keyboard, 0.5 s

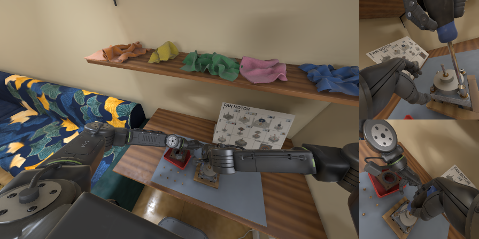R 113 510 252, -6 100 -4, 9 4 99, 20, tips 12 21 104, 20 53 105, 5 55 105, -9 36 47, -18 35 43. L 113 614 329, 42 89 -19, -87 33 -36, 49, tips 13 -8 104, 20 -70 106, 5 -70 105, -8 -34 55, -18 -33 50. Base. Camera 753, 0 71 70, 100 0 0

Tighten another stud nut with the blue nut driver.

R> r7 s1 q27 x15 thumb 1 0 0
